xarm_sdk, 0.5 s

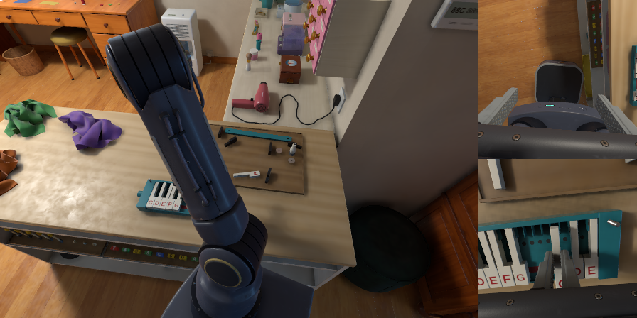R 279 -387 840, -1 -1 -100, -97 -23 1, 9. L 375 43 1175, 0 0 -100, 0 -100 0, 110. Base. Head -68 52. Camera 1 -71 1535, 23 -57 -79, -93 -37 0
right.set_servo_cartesian([278.7, -386.6, 839.8, 179.2, -0.2, -76.6])
right.set_gripper_position(71)
left.set_servo_cartesian([374.9, 43.0, 1174.7, -179.9, 0.1, 0.0])
left.set_gripper_position(850)
base.move(0.0, 0.0, 0.0)
head.move(-68.2, 51.8)

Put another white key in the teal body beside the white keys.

right.set_servo_cartesian([278.4, -387.3, 835.0, 179.9, -0.6, -76.2])
right.set_gripper_position(2)
left.set_servo_cartesian([374.7, 43.1, 1174.7, -180.0, 0.0, 0.0])
